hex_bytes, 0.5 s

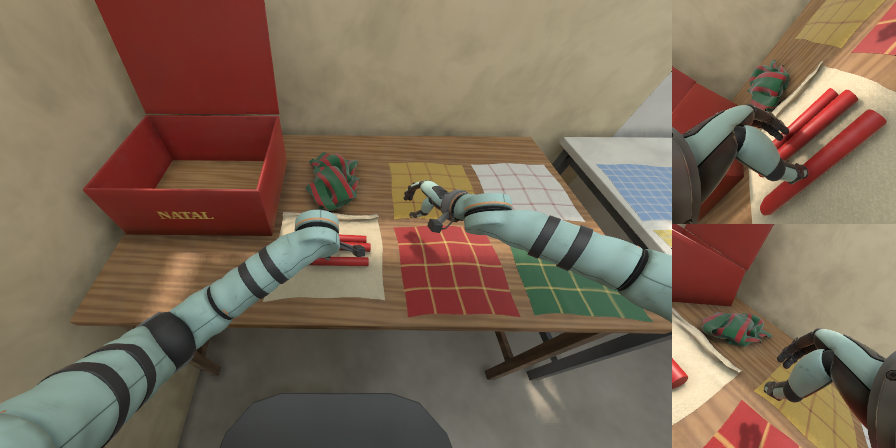R 183 490 452, -35 90 27, -16 -34 93, 31, tips 13 17 104, 17 62 105, 4 62 105. L -20 552 377, 0 100 1, 0 1 -100, 49, tips 13 -8 105, 18 -70 105, 4 -70 105. Base. Head 0 46. Camera 1397, 0 78 63, 100 0 0

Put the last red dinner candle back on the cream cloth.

8008008008008008009BC8008008008008008008008008007FB90894080080080082A8027D98007FF836800802825800800800800800800
